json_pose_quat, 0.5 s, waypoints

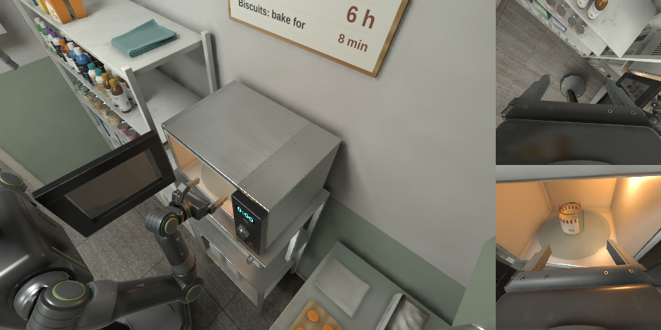R 560 -198 1303, 89 17 -42, 18 -98 0, 110. L 313 488 1584, 27 -5 -96, 53 -83 20, 110. Camera 326 -611 2011, 44 44 -79, 69 -72 -2
{"right": {"position": [0.560, -0.198, 1.303], "rotation": [0.050, -0.840, -0.078, -0.534], "gripper": 0.110}, "left": {"position": [0.313, 0.488, 1.584], "rotation": [0.066, 0.948, 0.286, 0.125], "gripper": 0.110}}

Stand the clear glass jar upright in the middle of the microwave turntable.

{"done": true}
